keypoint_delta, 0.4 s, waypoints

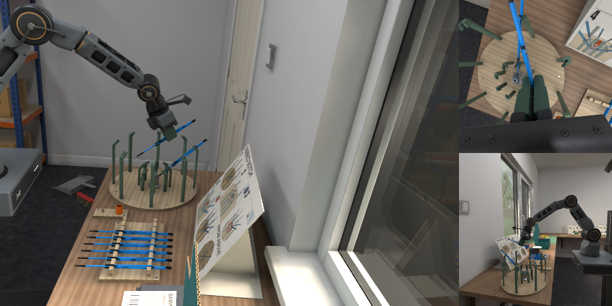R -150 425 1118, 37 89 28, 59 0 -81, 3. Base. Camera 664, 5 38 92, 99 -13 0

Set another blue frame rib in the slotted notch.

R501550589516472540516472552 B500500500
